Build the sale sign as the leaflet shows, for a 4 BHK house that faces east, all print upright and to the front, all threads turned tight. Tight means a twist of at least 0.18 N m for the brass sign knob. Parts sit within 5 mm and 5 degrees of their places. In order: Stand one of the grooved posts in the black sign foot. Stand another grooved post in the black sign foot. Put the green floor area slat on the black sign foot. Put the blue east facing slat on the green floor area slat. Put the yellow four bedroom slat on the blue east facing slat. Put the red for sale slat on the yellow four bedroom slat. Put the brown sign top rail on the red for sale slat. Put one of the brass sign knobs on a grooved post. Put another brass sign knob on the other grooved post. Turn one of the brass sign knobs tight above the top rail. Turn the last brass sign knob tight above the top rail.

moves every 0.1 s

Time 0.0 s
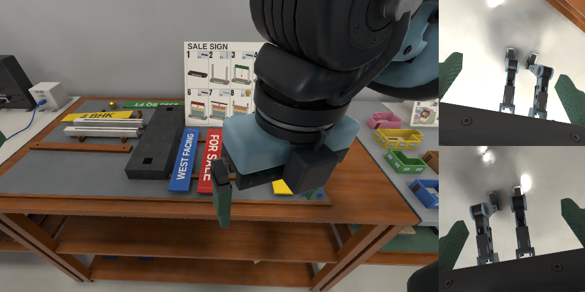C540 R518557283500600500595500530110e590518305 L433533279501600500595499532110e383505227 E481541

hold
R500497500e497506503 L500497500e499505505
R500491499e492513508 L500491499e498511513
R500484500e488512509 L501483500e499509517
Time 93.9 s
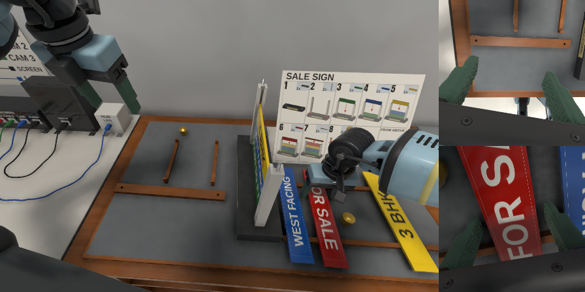C546 R576635323500600500401500512072e613556260 L452557328506598519596499473076e383534293 E515546

R500500500500500500460
R500500500500500500460
R500500500500500500460
R500500500500500500460
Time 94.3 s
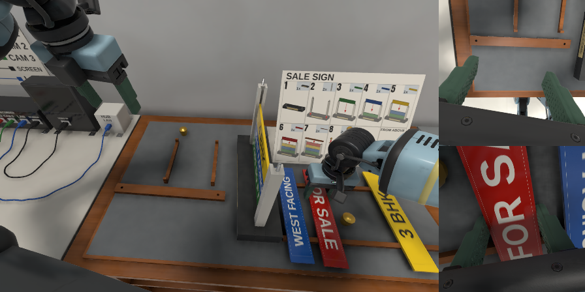C546 R576635323500600500401500512054e613556260 L452557328506598519596499473076e383534293 E515546

R500500500500500500490
R500500500500500500490
R500500500500500500490
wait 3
R500491500 L503497498500497497500
R500481500 L507494496500494494488
R500469501 L512487493500488488500
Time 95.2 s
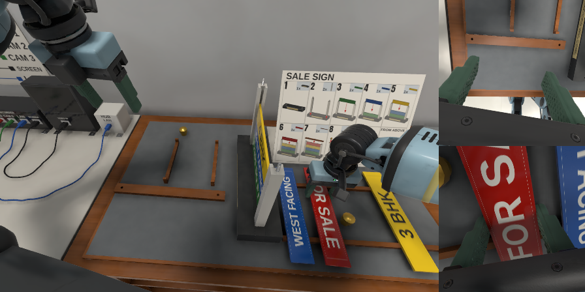C546 R576631323500600501401500512054e614554260 L453556327509598520597495478068e382534293 E515546

R500462500 L518482490500482483485
R500457500 L522477488499478478500
R500455500e503475499 L525474487499476475488
R500449501 L526472487499474473500e491496490
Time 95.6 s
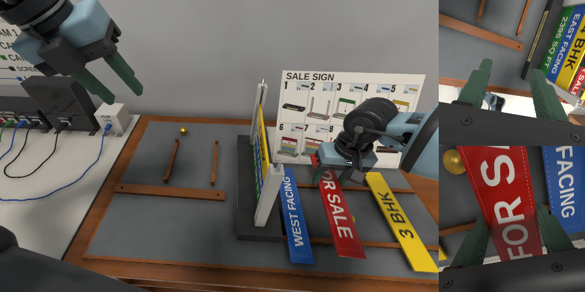C546 R576613323500600501401500512054e616545259 L462547322532591526593465508041e380533290 E515546

R500442500 L526472486499474473500e493494491
R500438500 L524473488499476475500e494495493
R500439500499501500500 L521476490499479478500
R501439501 L515481492499484483500
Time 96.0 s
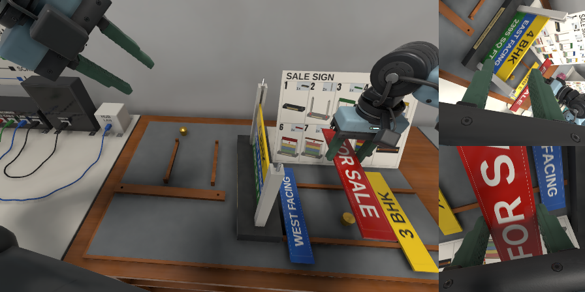C546 R575587323500600501401500512054e616532257 L473535317551576540566436538041e378530288 E515546

R500438501 L510487495500489488500
R499440501500499500500 L505494498500494494500
R497443501501496500500 L502498499
R492454500504491501500
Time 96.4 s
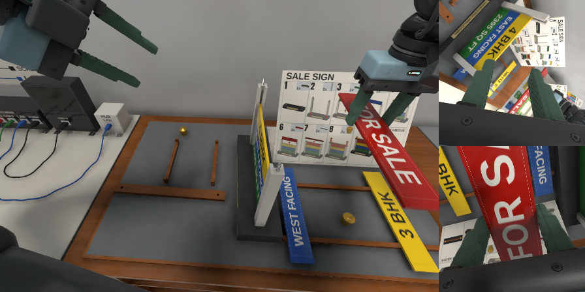C546 R575561323500600501401499510054e613521257 L476532316555570545554429545041e378529288 E515546

R487467500507485502500
R480480500510477503500 L500500500
R475490500512470504500e506499494
R472495499513467504500
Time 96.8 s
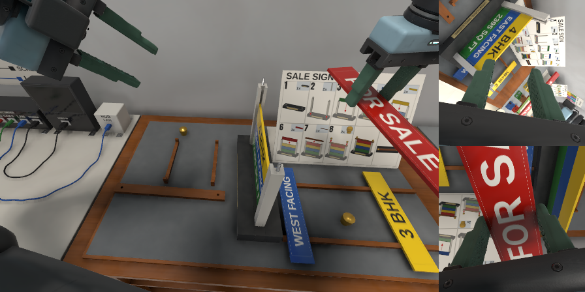C546 R567551323493599514403497477054e614518255 L475531316555570545554429545041e378529288 E515546

R471495498514467505500
R470496498514467505500
R470497498514467505500
R470497497514466505500
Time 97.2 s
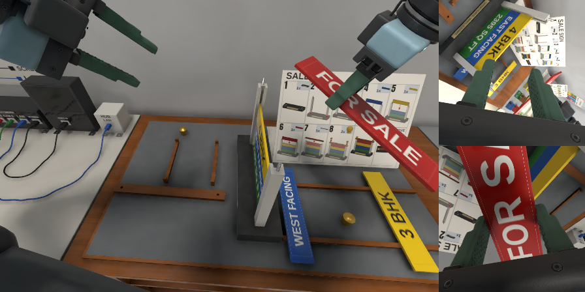C546 R554549322476593528426501433054e617522254 L475531316555570545554429545041e378529288 E515546

R470496496514466505500
R470496496514466505500
R470496496514466505500e500514504
R469496495514466505500
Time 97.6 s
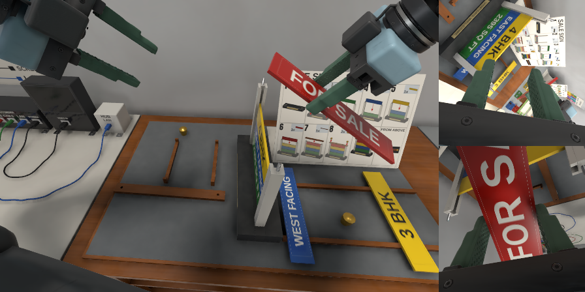C546 R541547321455584529468515406054e618529255 L475531316555570545554429545041e378529288 E515546

R469495494514467505500
R470496494514466505500
R471496494514466505500
R471496494514466505500
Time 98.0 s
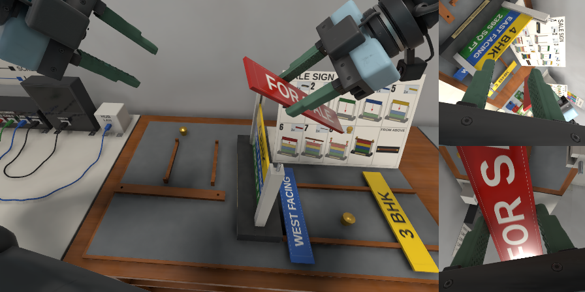C546 R528545318437575518515535408054e614536260 L475532316555570545554429545041e378529288 E515546

R471496493515467505500
R472496492515467505500
R473497492514466504500
R473497492514466504500
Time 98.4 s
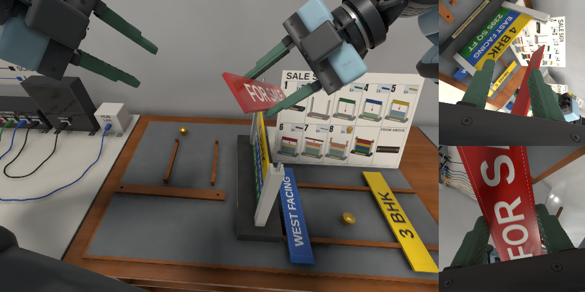C546 R516544315427568499553555436054e604542268 L475531316555570545554429545041e378529288 E515546

R473497492515467505500
R473497492515467505500e467500517
R474497492515466504500
R475497492515466504500
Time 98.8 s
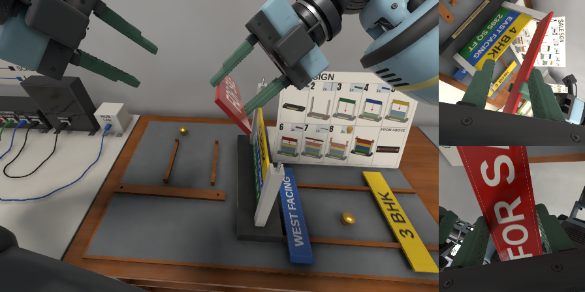C546 R504542312428566477570569482054e590543275 L475531316555571545554429545041e378529288 E515546

R475498493515467504500
R476498493514468504500
R479498494513470504500
R483499495510477503500
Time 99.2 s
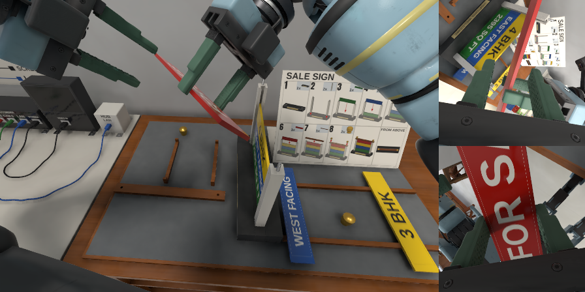C546 R494541309440568458562573529054e572540280 L476531316555570545554429545041e378529288 E515546

R488499497508484502500
R494500498505491501500
R498500499502496500500
hold
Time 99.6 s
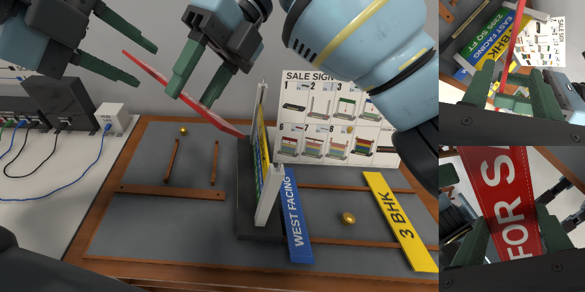C546 R491541308446571454555571544054e565537281 L476531316555570545554429545041e378529288 E515546

hold
hold
L501504502
L502508504501499499500
L503512507
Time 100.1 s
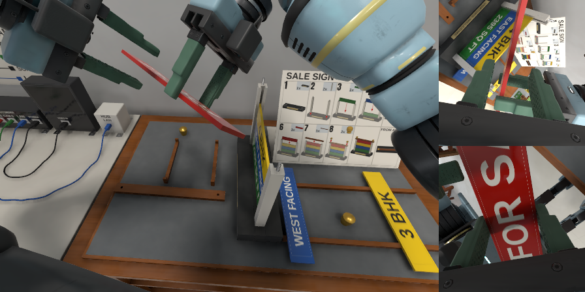C546 R491541308446571454555571545054e565537281 L476533316555570546554429545041e378530288 E515546

L505514509501500499500
L509515510
L511515509
L509511507
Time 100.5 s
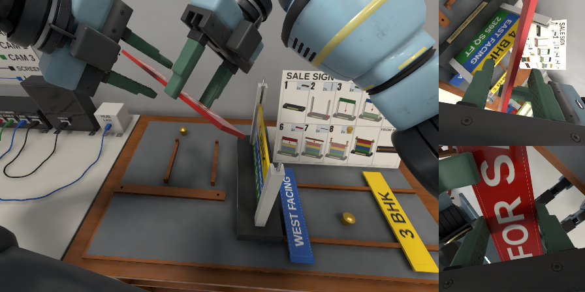C546 R491541308446571454555571544054e565537281 L479539320555569546553428544041e379533290 E515546

L505506505
L502502502
hold
hold
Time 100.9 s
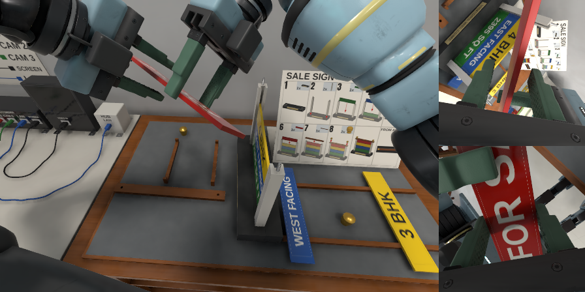C546 R491541308446571454555571544054e565537281 L481541322555569546553428544041e380534291 E515546

L500500500500500500460
hold
hold
hold
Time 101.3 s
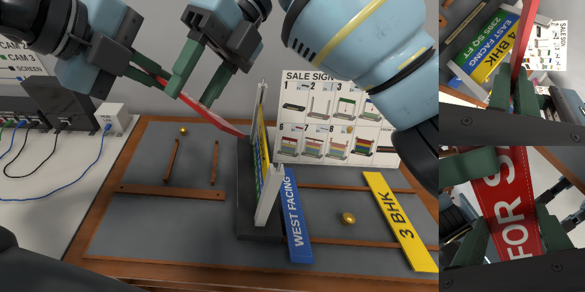C546 R491541308446571454555571545054e565537281 L481541322555569546553428544006e380534291 E515546

hold
hold
R500499500500500501500
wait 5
R501500500500500500522
hold
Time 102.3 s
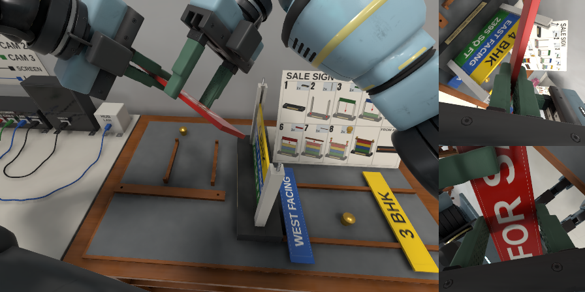C546 R491541308446571454555571544062e565537281 L481541322555569546553428544005e380533291 E515546

hold
hold
hold
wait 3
R502497502 L500499499
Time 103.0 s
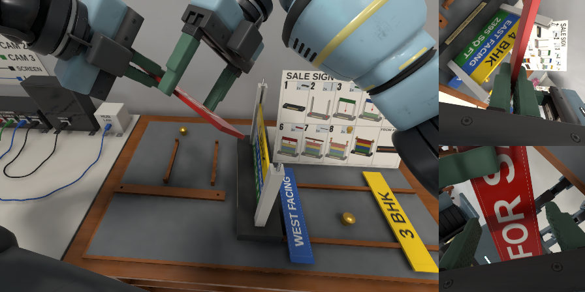C546 R491541308446571454555571544076e565537281 L481541322555569546553428544005e380534291 E515546

R505492505 L499498499
R511486509 L498497498
R519481513500501499500 L497496497
R527482511501503497500 L498496498499498500500
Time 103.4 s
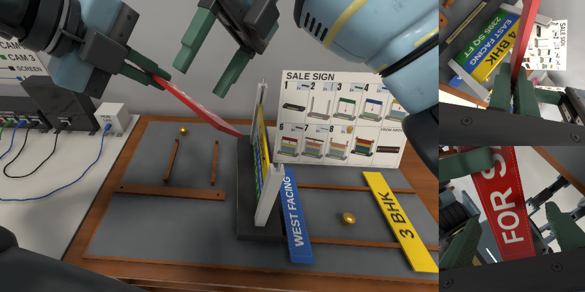C546 R497535312446571455556570544076e565532280 L480540321555569546553428544005e380533290 E515546

R533491503503507495500 L501498500498494499500
R542494496505511492500 L508501502495488498500e510492509
R551488490506514490500e555489486 L515503504492481497500e521487516
R557484487506516488500e558478479 L520504507489475497500
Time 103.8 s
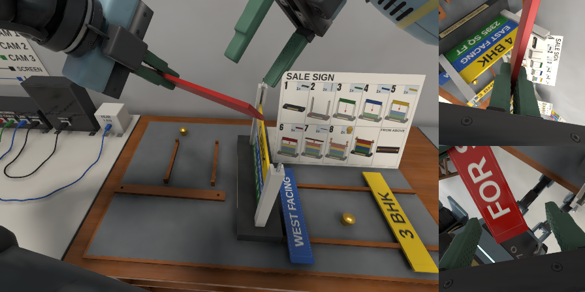C546 R517530309450581470572559537076e581529276 L484541322547572551539431562005e385530294 E515546

R560488485506517487500e558473471 L523507508487470496500
R560497485507517487500e556478467 L524507508486467495500
R560511485507517487500 L524508507486466495500
R560522485506517487500 L525508507486466495500
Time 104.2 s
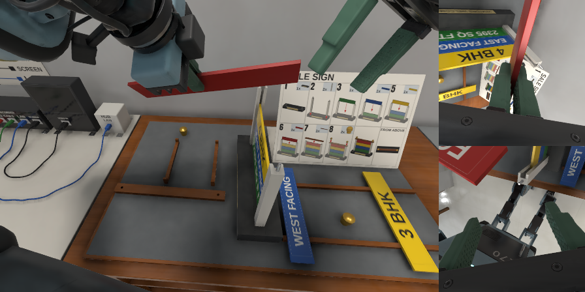C546 R542532303462592491589539521076e606522263 L494544326527581553498446584005e404523305 E515546

R561529486506517487500 L525507507486466495500
R561534485506517487500e544513460 L525507506485466495500
R561537484507517487500e541513456 L525508506485467495500e543486505
R561535484507516486500e536513455 L526508505486467495500e540484501
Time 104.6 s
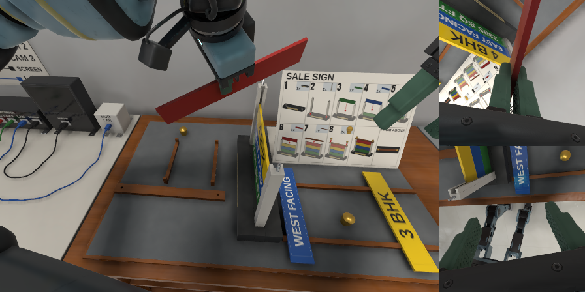C546 R569547296480598508598520499076e626527245 L505547328508591542452467581005e425518309 E515546

R561531484506516486500e530513455 L526507505486466495500e540488500
R556523485506516488500 L526506504486466495500e538489498
R549517487505514489500 L527507505486467495500e537492497
R537511490504510492500 L527507504486467495500
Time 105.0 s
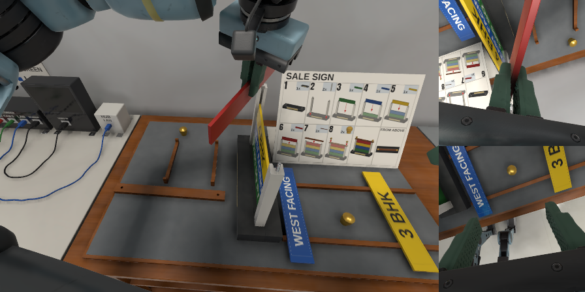C546 R592556290501598519598503478076e636532227 L517550330498597522415487551005e442513309 E515546

R523506494503506495500 L527507504486467495500
R512502497501503497500 L525506504487470495500
L522505504490475496500
L516506503493482497500
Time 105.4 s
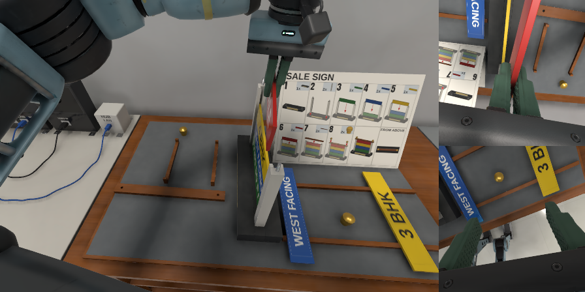C546 R597557288505598520597500474076e638533222 L527553332499600503401499513005e456516307 E515546

L509510501496489498500
L504510500498495499500
L501508500
L500504500
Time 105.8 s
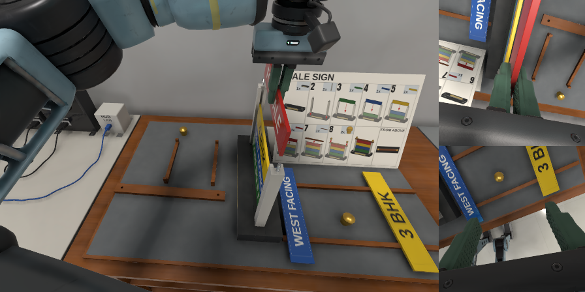C546 R597557288505598520597500474076e638533222 L529557332500600500400500507005e458519308 E515546

L500502500
hold
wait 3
L500501500
L500502501
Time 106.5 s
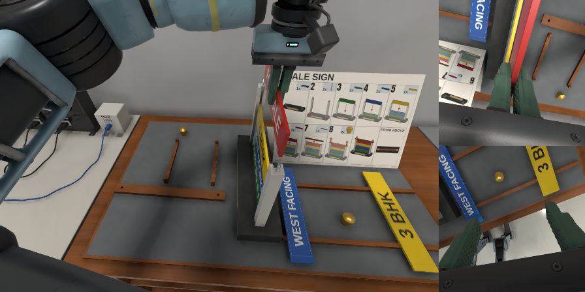C546 R596557288505598520597500474076e638533222 L529557332500600500400500507005e458519308 E515546

L500504501499500500500
L500503501
L500502500
L500502500
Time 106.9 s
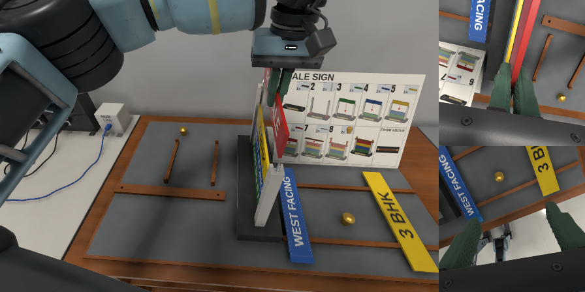C546 R596557288505598520597500474076e638533222 L529559332500600499400500507005e458520308 E515546

L500504500
L500507500
L500510500
L500512500
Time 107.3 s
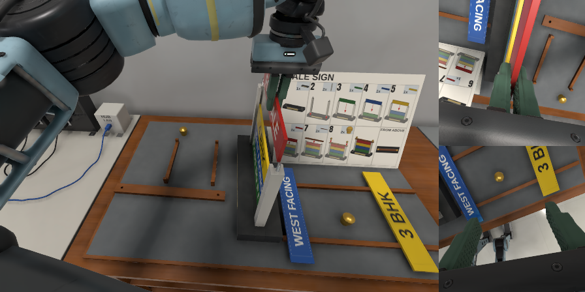C546 R596557288505598520597500474076e638533222 L529562332500600499400500507005e458522309 E515546

L500513500
L500512500
L499511500
L499508500
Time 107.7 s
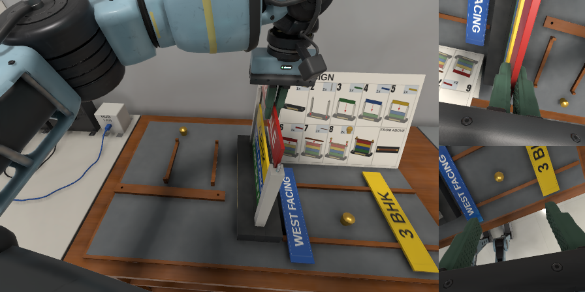C546 R596557288505598520597500474076e638533222 L529567332500600499400500507005e457524310 E515546

L500505500
hold
hold
hold
hold
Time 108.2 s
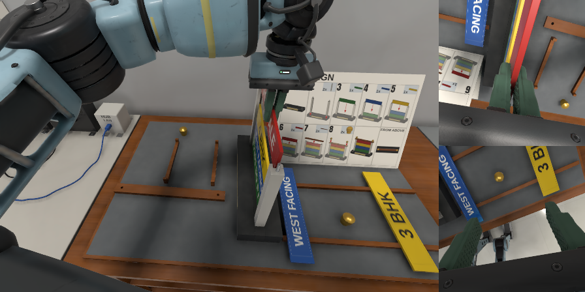C546 R596557288505598520597500474076e638533222 L529568332500600499400500507005e457525310 E515546

L500507500
L500514500
L500520500
L500520500
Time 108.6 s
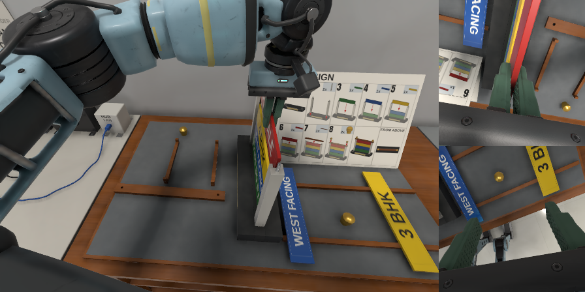C546 R596557288505598520597500474076e638533222 L529573332500600499400500507005e456528311 E515546

L500517500
L500511500
L500506500
L500502500500500500529
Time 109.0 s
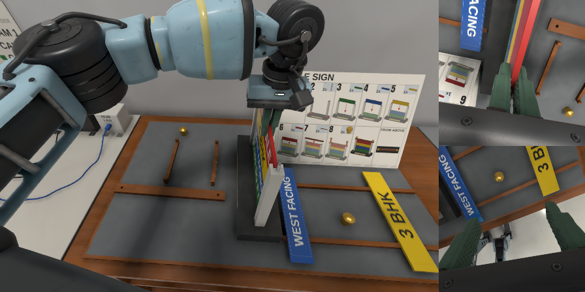C546 R596557288505598520597500474076e638533222 L529579332500600499400500507005e456530311 E515546

hold
L500500500
hold
hold
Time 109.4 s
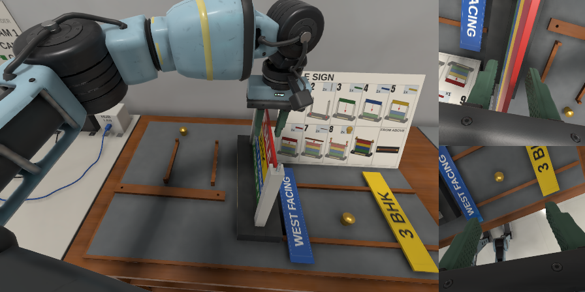C546 R596557288505598520597500474076e638533222 L529579332500600499400500507034e456530311 E515546

hold
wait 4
L500489500
L499477500
L493466499500503500500
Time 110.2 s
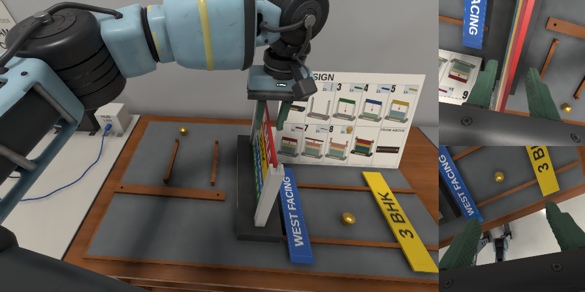C546 R596557288505598520597500474076e638533222 L529573332500600499400500507034e456528311 E515546

L484464498500508500500
L470476498500516500500
L458495498500523500505
L460513497500524500500
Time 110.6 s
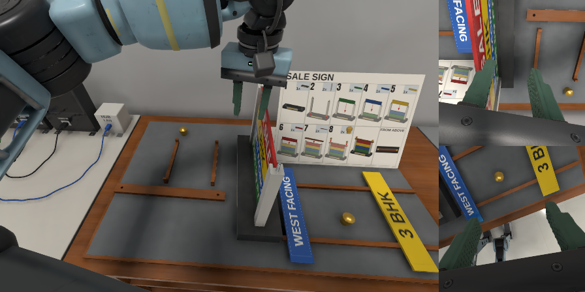C546 R596557288505598520597501474076e638533222 L515565331500600500406500533039e444524312 E515546

L467526497499523500508
L469537497499526500500
L466545497500529500508e462523501
L462548497500531500500
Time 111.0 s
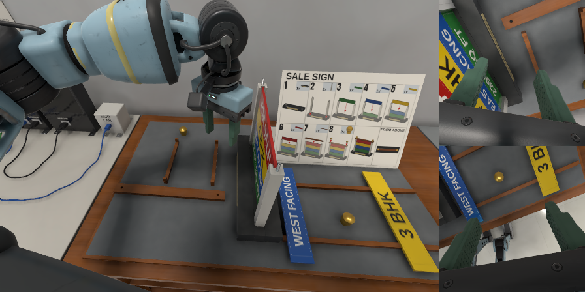C546 R596557288505598520597501474076e638533222 L500582330500600500426500568055e428532313 E515546

L462549497500531500500
L463549497500531500500
L464550497500532500500
L465550497500532500500
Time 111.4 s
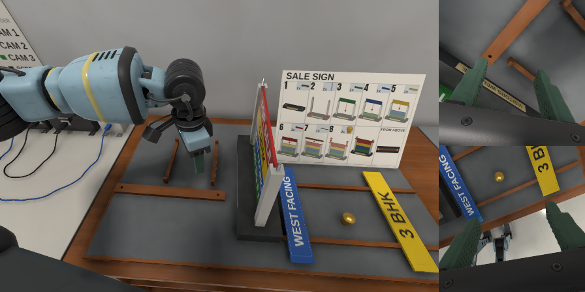C546 R596557288505598520597501474076e638533222 L484603329500600500466500594055e412544310 E515546

L467550497500531500500e470520488
L471545497500528500500e476516489
L477537498500523500500e483513491
L484526499500516500500
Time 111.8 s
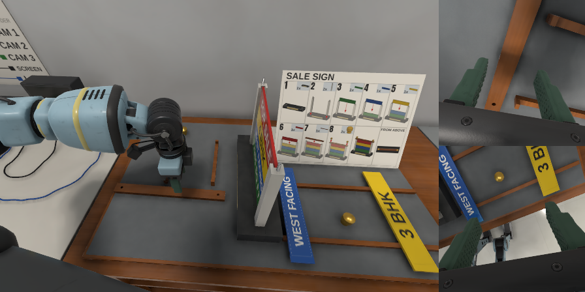C546 R596557288505598520597500474076e638533222 L473622328500600500503500600055e402552306 E515546

L491515500500509500500
L496506500500504500500
hold
hold
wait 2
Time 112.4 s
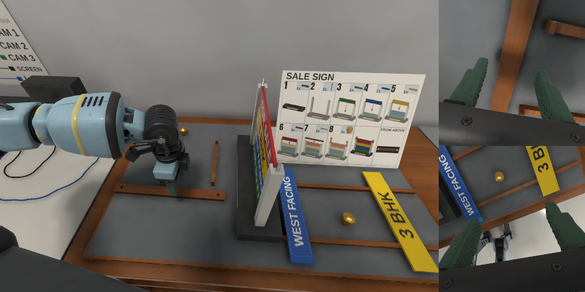C546 R596557288505598520597500474076e638533222 L471624328500600500509500600055e400553305 E515546

L500507500
L500515500
L501523499
L501526499
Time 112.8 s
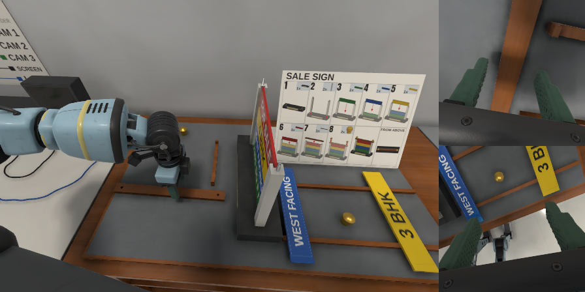C546 R596557288505598520597500474076e638533222 L471630328500600500509500600055e401556305 E515546

L500522500
L500515500
L500507500
L500502500
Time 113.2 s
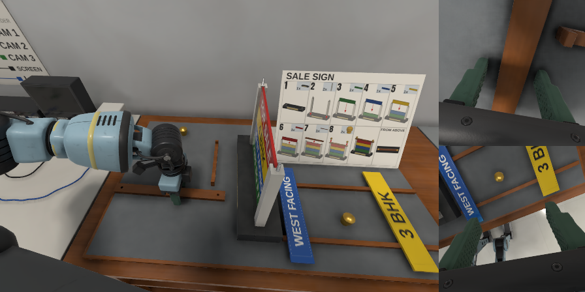C546 R596557288505598520597500474076e638533222 L471637328500600500509500600055e402559305 E515546

hold
L500500500500500500460
L500500500500500500460
L500500500500500500460
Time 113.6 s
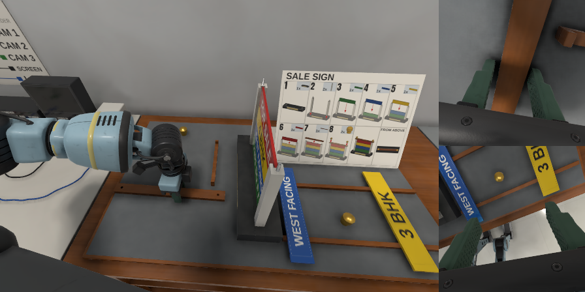C546 R596557288505598520597500474076e638533222 L471637328500600500509500600033e402559305 E515546

L500500500500500500467
hold
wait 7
R500506502500503500500 L500493500
R499515504499507501493 L500484500
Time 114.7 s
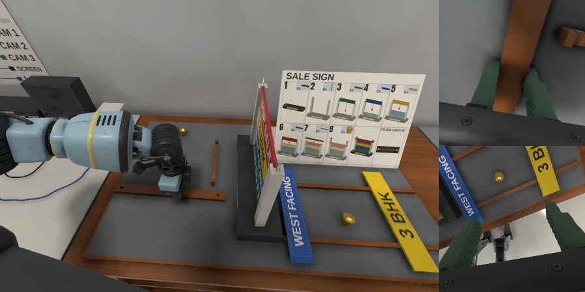C546 R597558289505598520596500473076e638534222 L471636328500600500509500600029e402559305 E515546

R497528507498513502500 L501475501500502500500
R495540510497518503486 L502469500500506500500
R494551512497523503500 L505462500500511500500e500480503
R494557514497526504494 L507456501500516500500e503476504
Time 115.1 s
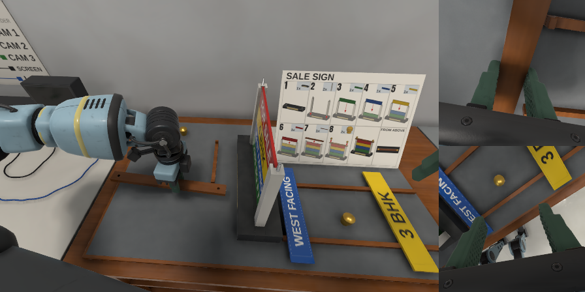C546 R595574293506599514586502449062e637539226 L472623328501600501518499598029e400553305 E515546

R494559515496527504500 L509448501500521500500
R494559515496527504496e492520518 L510442501500523500500
R493560515496527504500e491521518 L510439500500524501500
R493558514497527504500 L510439500500525501500
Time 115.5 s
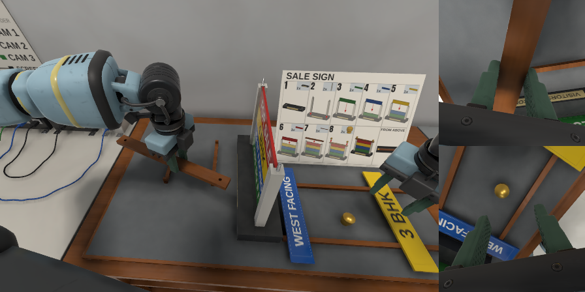C546 R592600300504600506558502419052e634548234 L477598328501600501549499587029e402541307 E515546

R493553513497524504500 L511439500500525501500
R494544511498520503500 L510440501499524500500
R496531508499514502500 L511440501499524500500e515472502
R498518505499509501500 L512443501500523500500e518472501
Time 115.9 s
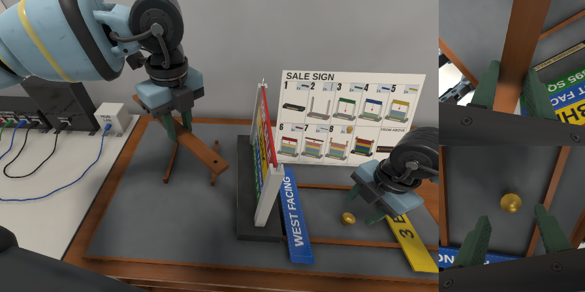C546 R590620304501600501531500405052e630557239 L481572328501600500578500563029e408530308 E515546

R499507502 L520452500501523501500e526477504
R500503500 L530465501500523501500e533476504
L542479502500523500500e541477504
L550490502500523500500e547487505
